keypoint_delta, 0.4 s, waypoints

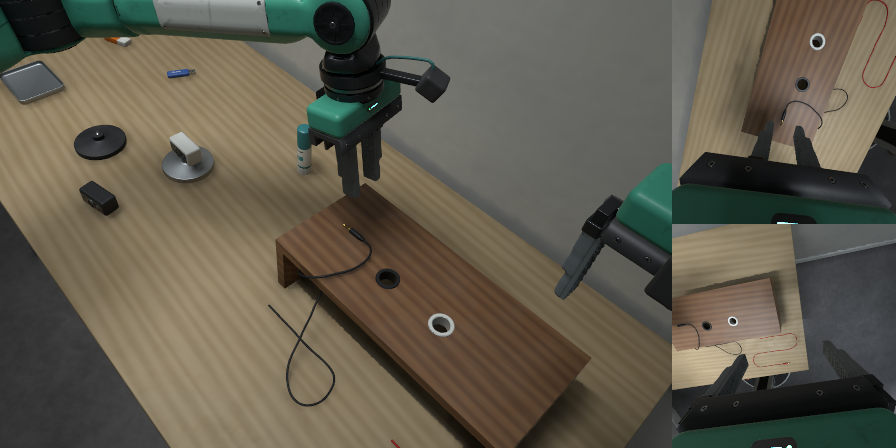R 240 345 206, 0 100 0, 67 0 -74, 110. L 51 462 485, 14 98 -11, -64 0 -77, 30. Camera 1470, 3 75 66, 100 -4 0

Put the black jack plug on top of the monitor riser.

done
